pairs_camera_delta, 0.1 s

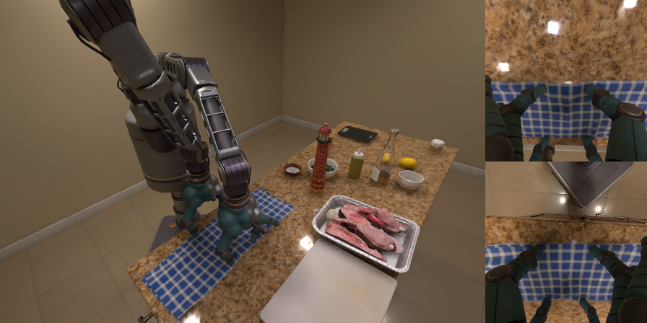R -148 254 990, 5 83 55, 67 -44 60, 112, tips 0 -71 232, 37 164 206, 0 69 235, -37 164 206. L -2 320 871, 7 84 54, -68 43 -59, 96, tips 0 63 232, 37 -164 206, 0 -61 235, -37 -159 211. Camera 1679, -6 -84 -53

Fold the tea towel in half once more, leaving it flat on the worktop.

R: position x=-1 y=-15 z=-10 rotation rx=+0.0 ry=-0.2 rz=+0.1 grip=-6 thumb thumb_x=+0 thumb_y=+3 thumb_z=+0 index index_x=+0 index_y=-4 index_z=+4 middle middle_x=+0 middle_y=-3 middle_z=+0 ring ring_x=+0 ring_y=-4 ring_z=+4 | L: position x=-2 y=-16 z=-10 rotation rx=-0.1 ry=+0.0 rz=+0.0 grip=+1 thumb thumb_x=+0 thumb_y=+0 thumb_z=+1 index index_x=+0 index_y=+0 index_z=+0 middle middle_x=+0 middle_y=+0 middle_z=+0 ring ring_x=+0 ring_y=-5 ring_z=-5
